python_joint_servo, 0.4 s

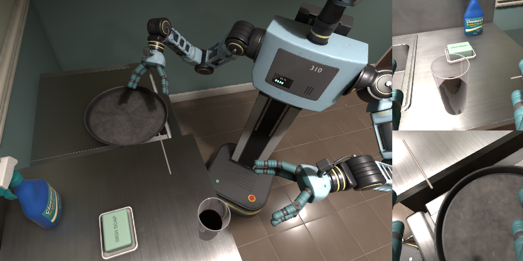R joints -23 28 70 129 -98 98 -115, 329 -470 195, 71 22 -67, 23 -97 -7, 112, tips 19 -66 131, 19 66 131, -19 66 131, -19 -66 131. L joints 47 40 -39 112 -109 43 -100, 559 24 291, 54 -80 -26, -83 -55 -7, 112, tips 19 66 131, 19 -66 131, -19 -66 131, -19 66 131. Torso joints 712. Camera 850 -74 785, -58 -21 -79, -45 89 10
right.servo_j([-0.395, 0.486, 1.221, 2.259, -1.716, 1.718, -2.012])
right.gripper.move(0.112)
right.move_thumb(0.019, -0.066, 0.131)
right.move_index(0.019, 0.066, 0.131)
right.move_middle(-0.019, 0.066, 0.131)
right.move_ring(-0.019, -0.066, 0.131)
left.servo_j([0.821, 0.701, -0.682, 1.963, -1.898, 0.748, -1.738])
left.gripper.move(0.112)
left.move_thumb(0.019, 0.066, 0.131)
left.move_index(0.019, -0.066, 0.131)
left.move_middle(-0.019, -0.066, 0.131)
left.move_ring(-0.019, 0.066, 0.131)
torso.move(0.712)

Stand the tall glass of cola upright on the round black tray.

right.servo_j([-0.535, 0.352, 1.251, 2.195, -1.893, 1.657, -2.196])
left.servo_j([0.781, 0.520, -0.750, 1.825, -2.200, 0.646, -1.567])
